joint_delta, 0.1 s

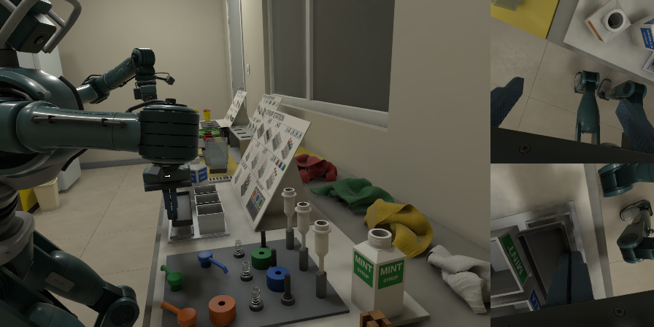R joints 86 37 -99 126 -100 82 9, 332 -103 64, 1 1 -100, -98 17 -1, 2. L joints 103 70 -77 123 -72 108 -124, 342 289 255, 1 0 -100, 0 -100 0, 110. Torso joints 317. Base. Camera 241 -903 392, 33 91 -26, 93 -36 -5

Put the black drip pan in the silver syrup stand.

R487506510479538486467498
